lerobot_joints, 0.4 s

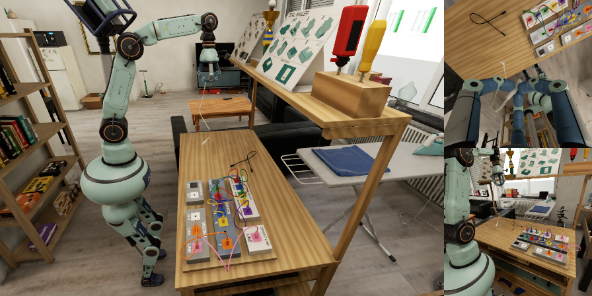R joints -12 12 66 -6 99 158, 461 70 1348, 0 -8 -100, -84 -54 4, 7, tips 0 -14 133, 7 4 132, -10 7 133. Torso joints 316. Base. Camera 358 -978 1580, 13 86 -50, 99 -15 0
{"j1.pos": -11.8, "j2.pos": 11.8, "j3.pos": 65.6, "j4.pos": -5.6, "j5.pos": 98.8, "j6.pos": 158.5, "grip.pos": 5, "thumb_x.pos": 0.0, "thumb_y.pos": -14.4, "thumb_z.pos": 133.1, "index_x.pos": 7.5, "index_y.pos": 4.1, "index_z.pos": 131.8, "middle_x.pos": -10.2, "middle_y.pos": 6.7, "middle_z.pos": 133.3, "t1.pos": 315.7, "forward.pos": 0.0, "left.pos": 0.0, "turn_left.pos": 0.0}

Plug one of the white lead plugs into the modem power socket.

{"j1.pos": -11.8, "j2.pos": 11.8, "j3.pos": 65.6, "j4.pos": -5.5, "j5.pos": 98.8, "j6.pos": 158.5, "grip.pos": 0, "thumb_x.pos": 0.0, "thumb_y.pos": -7.4, "thumb_z.pos": 128.1, "index_x.pos": 6.0, "index_y.pos": 3.3, "index_z.pos": 131.5, "middle_x.pos": -3.3, "middle_y.pos": -2.1, "middle_z.pos": 126.4, "t1.pos": 315.7, "forward.pos": 0.0, "left.pos": -0.1, "turn_left.pos": 0.0}
